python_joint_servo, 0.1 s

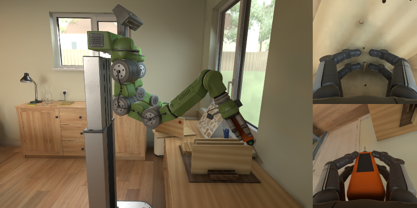R joints 25 -3 67 70 46 -123 -51, 582 -419 1106, 54 -20 -82, 34 94 0, 28, tips 18 -21 144, 18 23 145, -18 27 146, -18 -24 145. L joints 48 2 52 23 28 -93 123, 380 530 744, -1 -2 -100, 81 -59 0, 16, tips 19 16 130, 18 -16 130, -18 -16 130, -18 16 130. Torso joints 751. Base. Camera 235 -1094 1362, 0 98 -20, 100 0 1
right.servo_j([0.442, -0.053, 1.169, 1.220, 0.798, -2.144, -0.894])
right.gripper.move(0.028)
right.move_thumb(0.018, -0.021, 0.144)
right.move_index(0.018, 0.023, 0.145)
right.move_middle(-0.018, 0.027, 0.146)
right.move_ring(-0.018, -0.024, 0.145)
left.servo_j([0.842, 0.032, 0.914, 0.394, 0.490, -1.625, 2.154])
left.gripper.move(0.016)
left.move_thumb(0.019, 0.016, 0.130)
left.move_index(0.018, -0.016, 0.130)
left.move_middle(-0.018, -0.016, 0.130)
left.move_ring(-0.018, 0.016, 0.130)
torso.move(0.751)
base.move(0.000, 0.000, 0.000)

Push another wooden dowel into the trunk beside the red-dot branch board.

right.servo_j([0.442, -0.054, 1.172, 1.221, 0.799, -2.147, -0.893])
right.gripper.move(0.014)
right.move_thumb(0.018, 0.014, 0.125)
right.move_index(0.021, -0.026, 0.112)
right.move_middle(-0.015, -0.025, 0.115)
right.move_ring(-0.015, 0.025, 0.114)
left.servo_j([0.841, 0.035, 0.907, 0.393, 0.487, -1.617, 2.152])
left.move_thumb(0.019, 0.015, 0.130)
